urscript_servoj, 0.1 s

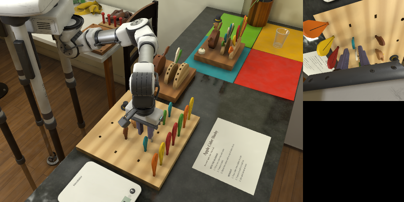R joints 11 111 90 75 71 99 26, 620 -440 121, 3 7 -100, -92 39 0, 26. Torso joints 688. Base. Camera 691 -1056 844, -6 73 -68, 99 10 2
servoj([0.1930, 1.9451, 1.5772, 1.3138, 1.2424, 1.7226, 0.4523])
rq_move(195)
set_torso([0.688])
set_base([0.000, 0.000, 0.0000])

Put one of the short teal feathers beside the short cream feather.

servoj([0.1882, 1.9415, 1.5780, 1.3214, 1.2444, 1.7171, 0.4502])
